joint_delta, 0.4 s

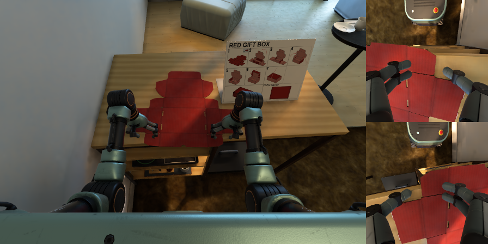R joints 15 -2 90 11 -108 -85, 480 -180 853, -7 20 -98, 3 98 20, 59, tips 0 -39 137, 12 37 138, -12 37 138. L joints 16 -4 88 8 -108 -87, 485 168 853, -8 -20 -98, 0 98 -20, 59, tips 0 39 137, 12 -37 138, -12 -37 138. Torso joints 784. Base. Head 0 57. Camera 123 0 1532, 54 0 -84, 0 -100 0

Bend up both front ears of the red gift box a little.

R500498486497515497475t500512492i500486493m500486493 L501503484503515498475t500488492i500513493m500513493 B500500500
